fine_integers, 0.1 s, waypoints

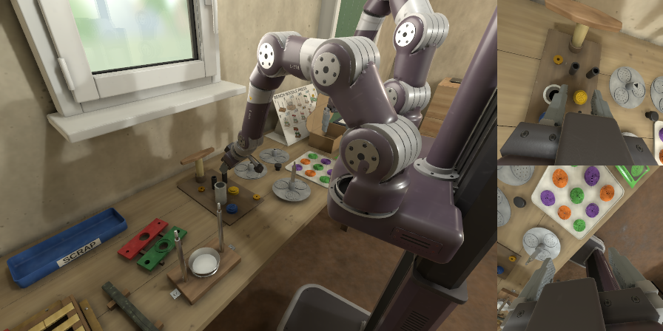R 253 -328 269, 0 0 -100, -73 -68 0, 94. L 544 19 158, 58 -20 -79, -16 -98 13, 43. Base. Camera 41 639 666, 46 -71 -53, -83 -56 1
25283,-32846,26875,-28763,12569,83,9400,54430,1940,15783,28068,-1566,9370,4251,0,0,0

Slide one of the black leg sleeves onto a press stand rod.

25273,-32804,26879,-28781,12556,82,9400,58406,-3502,10741,27630,-5491,10266,4251,12,14,1
